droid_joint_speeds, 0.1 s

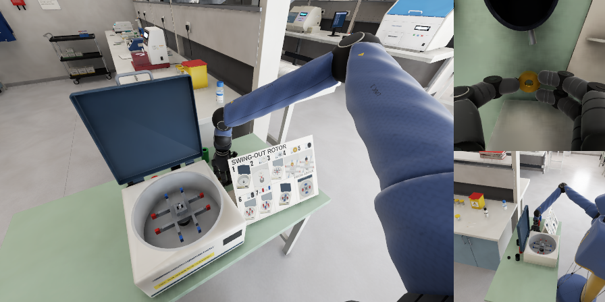R joints 104 25 -128 103 -53 7 -33, 741 -104 29, -2 6 -100, -95 -31 0, 25, tips 0 -26 159, 15 21 160, -15 21 161. Torso joints 633. Base. Head -11 40. Camera 141 -21 738, 75 -14 -65, -19 -98 0

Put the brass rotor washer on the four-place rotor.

[0.04, 0.02, 0.02, 0.02, -0.03, 0.03, 0.00, 0.94, 0.000, 0.000, 0.000, 0.000, 0.000, 0.000, 0.000, 0.000, 0.000, -0.001, 0.000, 0.000, 0.00, 0.00, 0.00]
